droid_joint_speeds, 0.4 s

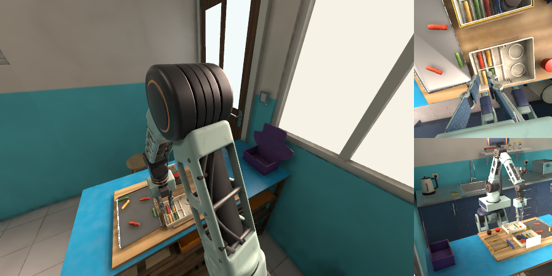R joints -8 18 1 123 0 39 9, 413 62 101, 0 0 -100, 1 -100 0, 21. Torso joints 346. Base. Camera -2 90 687, 75 -42 -51, -49 -87 0

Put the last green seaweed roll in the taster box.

[-0.20, 0.40, 0.06, -0.44, -0.07, 0.04, 0.16, 0.85, 0.000, 0.000, 0.000, 0.000]
